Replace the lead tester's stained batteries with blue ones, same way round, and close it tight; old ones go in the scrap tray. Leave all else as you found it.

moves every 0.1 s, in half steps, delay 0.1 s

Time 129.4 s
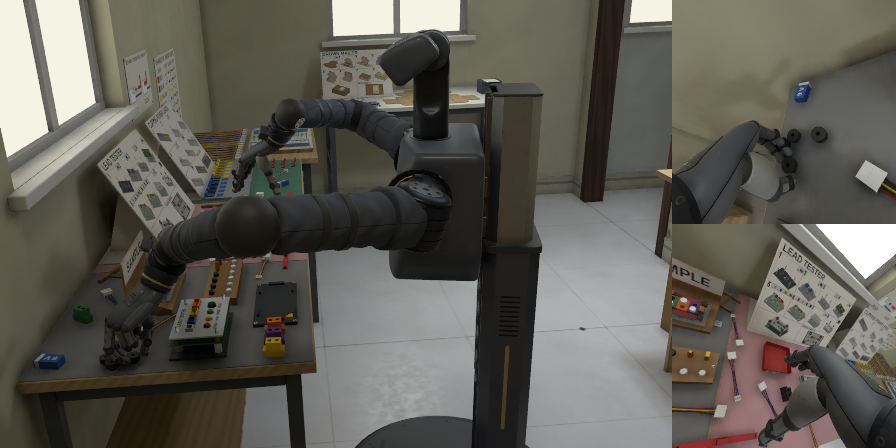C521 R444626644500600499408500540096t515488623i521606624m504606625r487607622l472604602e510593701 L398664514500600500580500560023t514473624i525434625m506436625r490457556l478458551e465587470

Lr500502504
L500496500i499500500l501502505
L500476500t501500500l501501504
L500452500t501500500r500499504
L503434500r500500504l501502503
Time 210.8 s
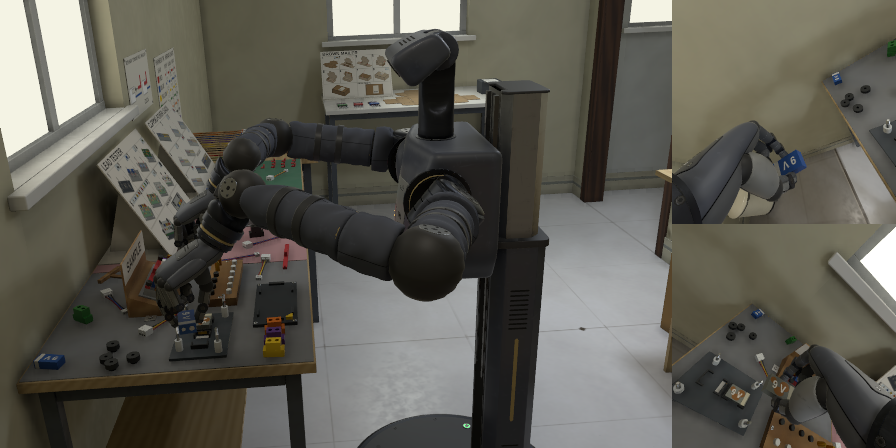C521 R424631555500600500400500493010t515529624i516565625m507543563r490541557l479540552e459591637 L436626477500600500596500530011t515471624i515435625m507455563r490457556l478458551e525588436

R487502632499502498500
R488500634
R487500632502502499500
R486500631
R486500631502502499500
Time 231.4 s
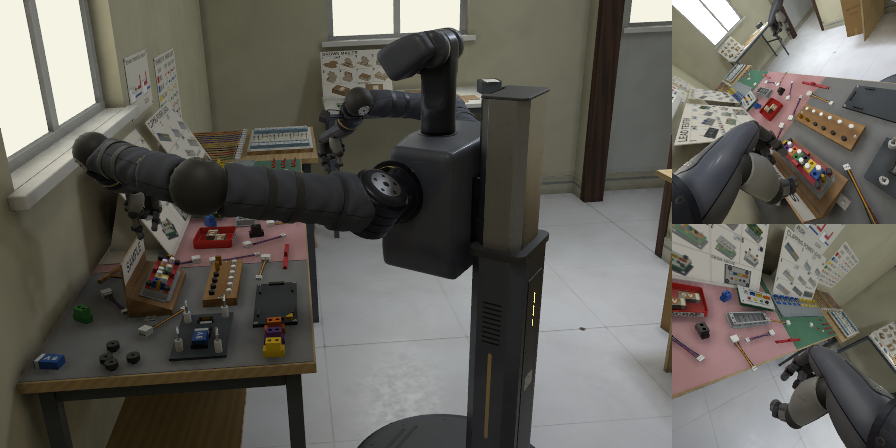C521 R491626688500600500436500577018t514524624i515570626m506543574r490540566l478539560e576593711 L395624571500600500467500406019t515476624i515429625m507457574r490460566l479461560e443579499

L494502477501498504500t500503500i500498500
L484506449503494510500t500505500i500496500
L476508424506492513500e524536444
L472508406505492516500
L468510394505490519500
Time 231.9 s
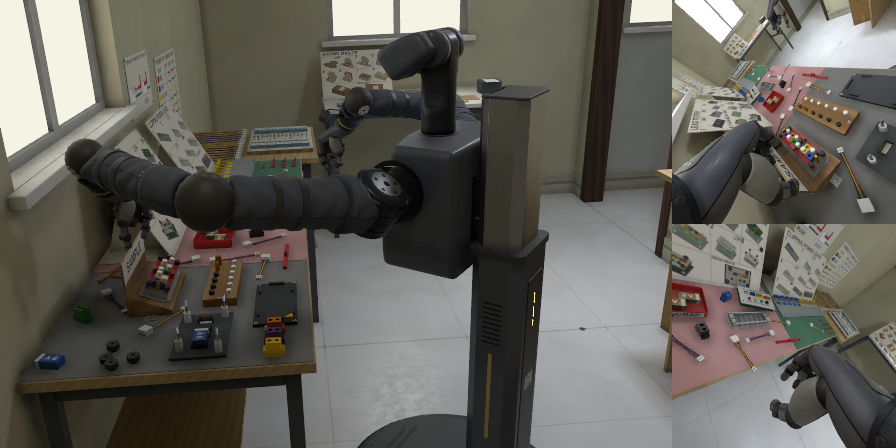C521 R491626688500600500436500577018t514524624i515570626m506543574r490540566l478539560e576593711 L391625559492600503471500404025t515481624i515426625m507457574r490460566l479461560e446583491

L465510391505488522500
L464512390504488520500
L463516391504488520500
L457530401502490519500
L452546416503492516500
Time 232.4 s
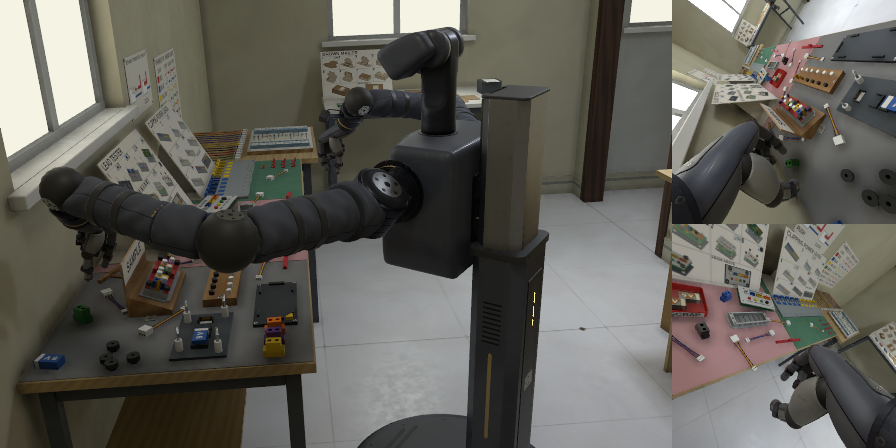C521 R491626688500600500436500577018t514524624i515570626m506543574r490540566l478539560e576593711 L380629529473596506482501402026t515481624i515425625m507457574r490460566l479461560e456594476

L452558441500496510500
L454566466499498506500
L456568481
L459566487498498501500
L465556492
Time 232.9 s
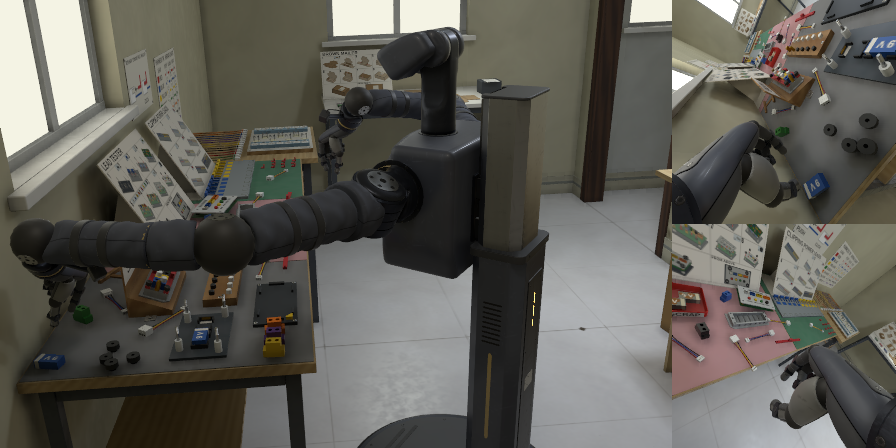C521 R491626688500600500436500577018t514524624i515570626m506543574r490540566l478539560e576593711 L367645517467594506484500401026t515481624i515425625m507457574r490460566l479461560e454596478

L472544494
L485524497
hold
hold
hold
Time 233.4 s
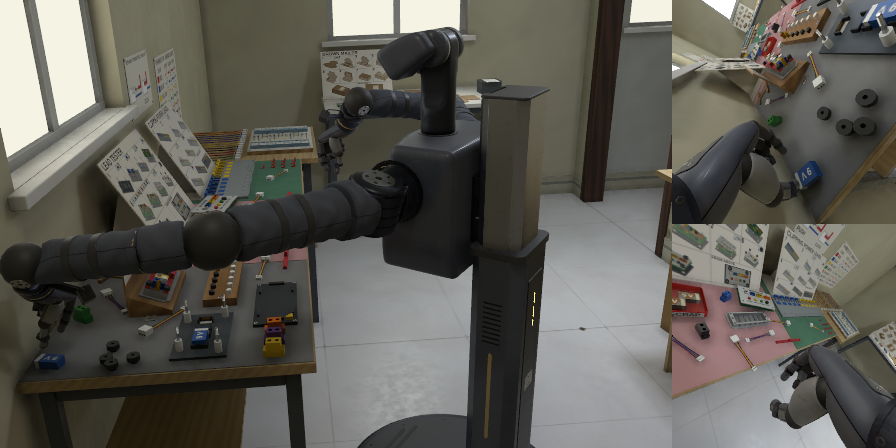C521 R491626688500600500436500577018t514524624i515570626m506543574r490540566l478539560e576593711 L362653516466594505485500401026t515481624i515425625m507457574r490460566l479461560e448597485

hold
hold
L492516494
L484534487
L484540487
L489536493
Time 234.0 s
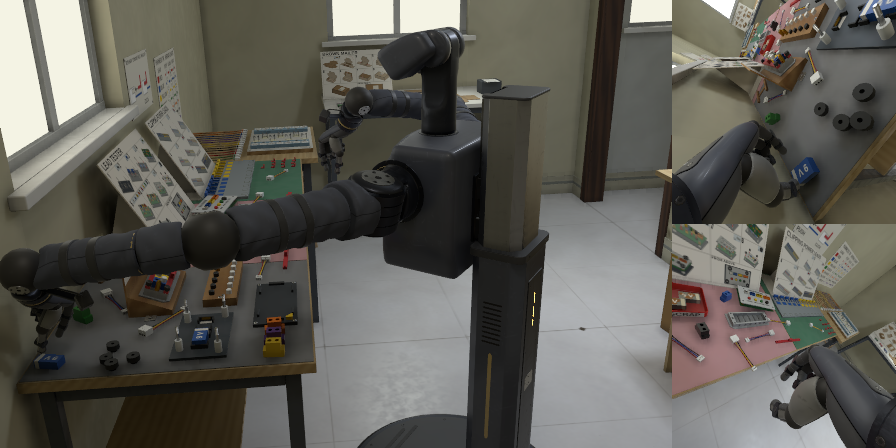C521 R491626688500600500436500577018t514524624i515570626m506543574r490540566l478539560e576593711 L360657515466594505485500401026t515481624i515425625m507457574r490460566l479461560e446598487

L495532497
L497526500t500496500i499504500
L500516500t500488500i500512500
Lt500488500i500512500
L500500500500498500500t500493500i500505500
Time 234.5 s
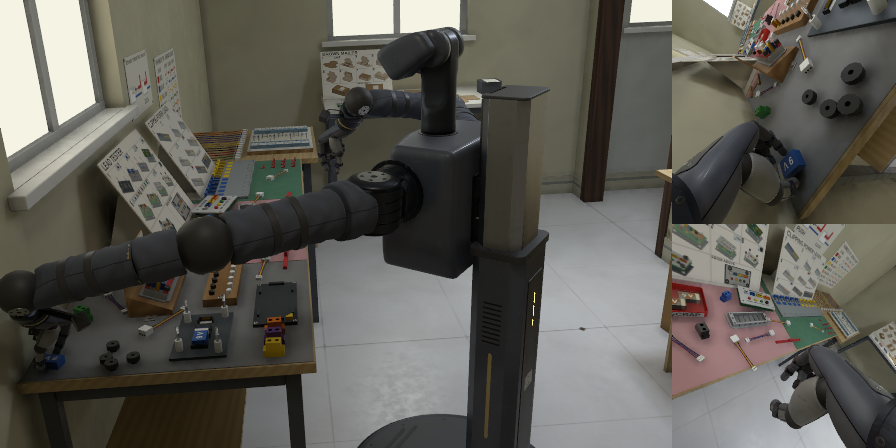C521 R491626688500600500436500577018t514524624i515570626m506543574r490540566l478539560e576593711 L359665514466594505485500401019t515477624i515430626m507457574r490460566l479461560e444601491

Lt501498499i501504498m500500499r500500499
Lt501493498i502510497m500500497r500500497l500500498
Lt501488497i502514496
L502496499t501487497i502512497m500500497r500500497l501500497
L504484499t501486496i501512496m500500497r500500497
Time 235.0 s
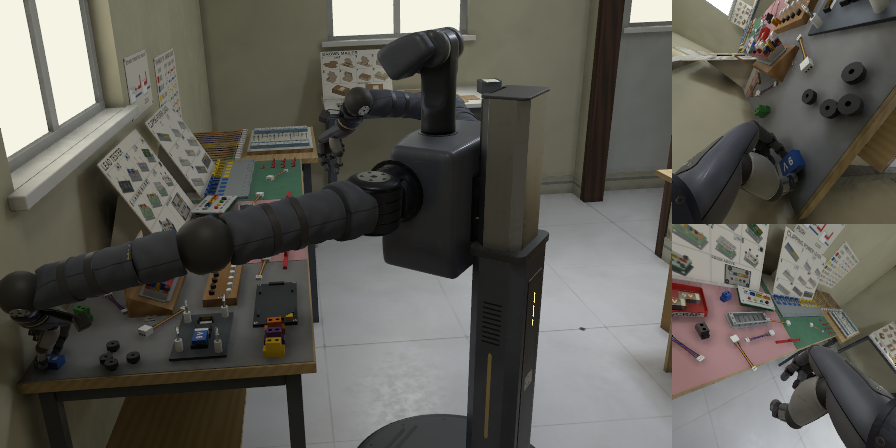C521 R491626688500600500436500577018t514524624i515570626m506543574r490540566l478539560e576593711 L359665514466594505486500401011t515473624i516436625m507456572r490460564l479461558e444601490

L508470501t501486496i501513496m500500497r500500497l501499497
L524456504m500500497r500500497
L541446505500502500500m500500497r500500497l500500498
L562434509500508500500m500500497r500499497l500500498
L580428515502518499500
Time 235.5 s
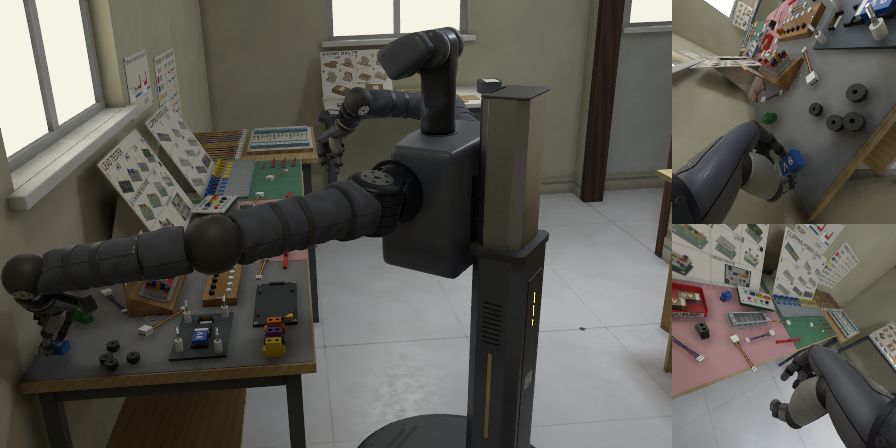C521 R491626688500600500436500577018t514524624i515570626m506543574r490540566l478539560e576593711 L362658514466594505486500401011t515472624i515436625m507456568r490460560l479460554e450598482

L596446532502540499500m500500497l500499498
L609472548500562500500
L615486556499574498500m500499498r499499499
L615490558500578497500
L615492558500584497500r500499499l500499499
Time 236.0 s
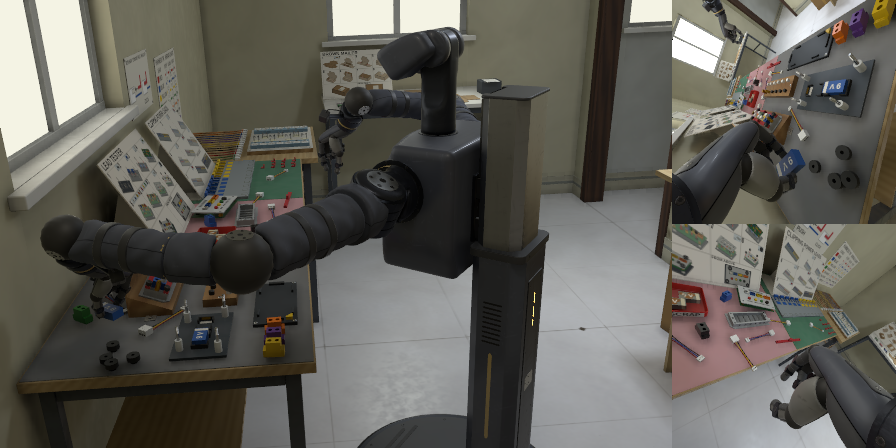C521 R491626688500600500436500577018t514524624i515570626m506543574r490540566l478539560e576593711 L390644524470594518446499416011t515472624i515436625m507456563r490459557l479459552e462601471

L615496558500588497500
L609500558500588497500
L601508554500582497500r499498499
L570530538500556497500
L535554521500530497500
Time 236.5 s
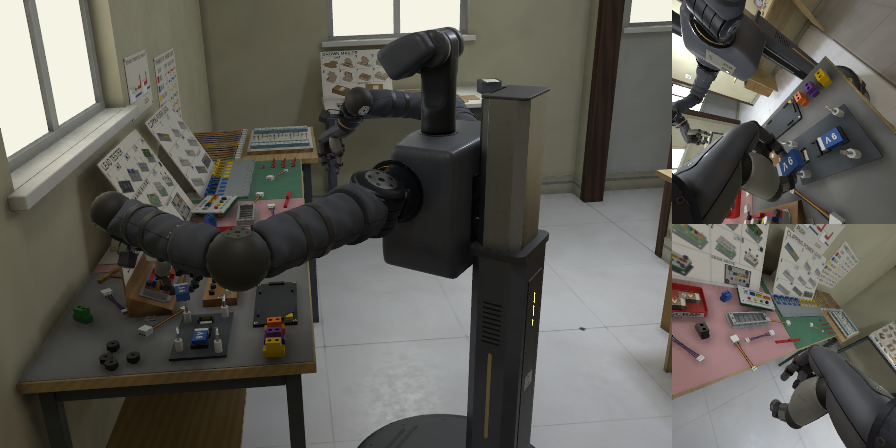C521 R491626688500600500436500577018t514524624i515570626m506543574r490540566l478539560e576593711 L421643540491594533402498478011t515472624i515436625m507455563r490458556l478458551e459600473

L514560507
L504552502500504497500
L500530500
hold
hold
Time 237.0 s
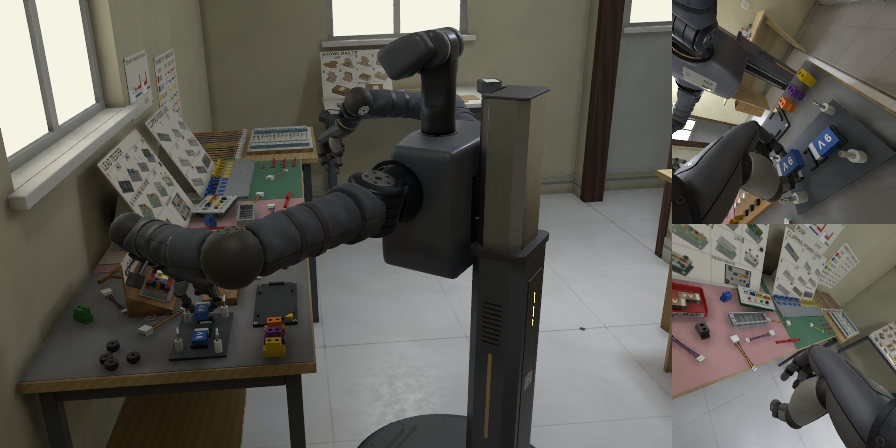C521 R491626688500600500436500577018t514524624i515570626m506543574r490540566l478539560e576593711 L426656543497594534400500492011t515472624i515436625m507455563r490457556l478458551e457600475

hold
L503510500
L503520500
L503520500
L501516502
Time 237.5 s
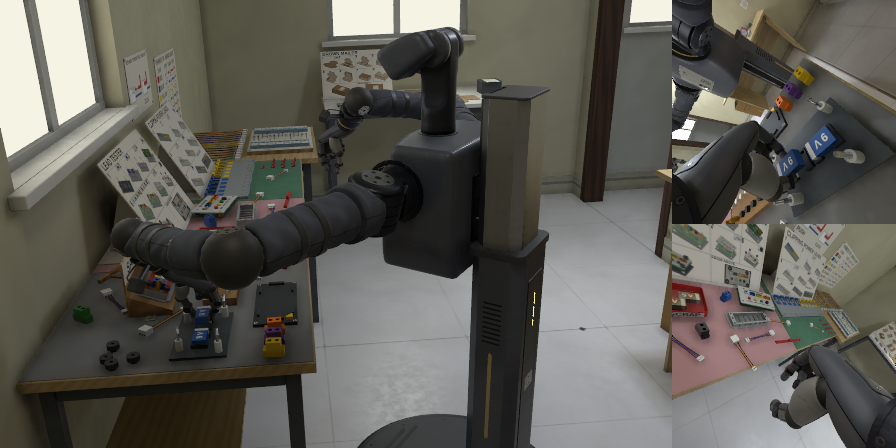C521 R491626688500600500436500577018t514524624i515570626m506543574r490540566l478539560e576593711 L426659543497594534400500492011t515472624i515436625m507455563r490457556l478458551e457601475

L501514502
L500512500500498500500
L500510500
L500510500
hold
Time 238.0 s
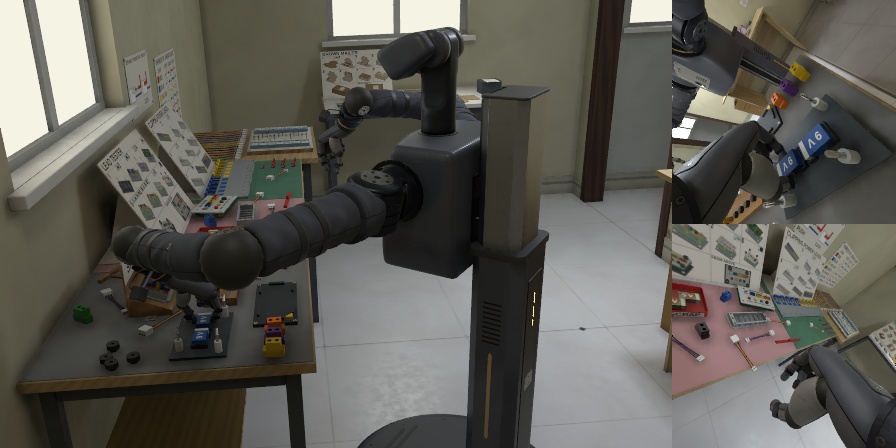C521 R491626688500600500436500577018t514524624i515570626m506543574r490540566l478539560e576593711 L426663543497594534400500491011t515472624i515436625m507455563r490457556l478458551e457601475

hold
hold
Lt500493498i501507498
L500500500t499500500i500501500
Lt500501500i500498500
Lt500502500i500497500
